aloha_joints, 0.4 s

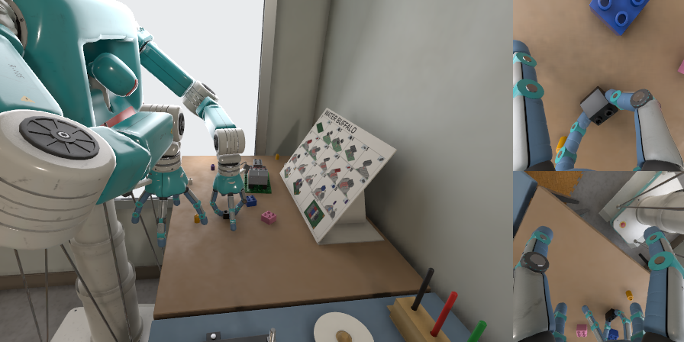R joints 49 54 -74 135 59 -87 -1, 273 -201 111, 0 1 -100, 0 100 1, 126, tips 0 -73 123, 72 0 123, 0 72 123, -72 0 123. L joints 54 6 -70 72 52 -83 -96, 392 -22 16, 0 -1 -100, 98 19 0, 26, tips 0 20 123, 92 0 112, 0 -19 123, -93 0 112. Torso joints 524. Base. Camera 410 -724 478, 7 90 -42, 100 -5 6
[0.936, 0.100, -1.225, 1.249, 0.901, -1.451, -1.684, 0.20, 0.000, 0.020, 0.123, 0.092, 0.000, 0.112, 0.000, -0.019, 0.123, -0.093, 0.000, 0.112, 0.848, 0.947, -1.286, 2.349, 1.031, -1.513, -0.020, 1.00, 0.000, -0.073, 0.123, 0.072, 0.000, 0.123, 0.000, 0.072, 0.123, -0.072, 0.000, 0.123, 0.524, 0.000, 0.000, 0.000]

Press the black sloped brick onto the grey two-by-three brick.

[0.959, 0.128, -1.203, 1.316, 0.925, -1.501, -1.670, 0.08, 0.000, -0.010, 0.102, 0.087, 0.000, 0.116, 0.000, 0.022, 0.088, -0.086, 0.000, 0.117, 0.848, 0.946, -1.286, 2.349, 1.031, -1.513, -0.020, 1.00, 0.000, -0.073, 0.123, 0.072, 0.000, 0.123, 0.000, 0.072, 0.123, -0.072, 0.000, 0.123, 0.524, 0.000, 0.000, 0.000]
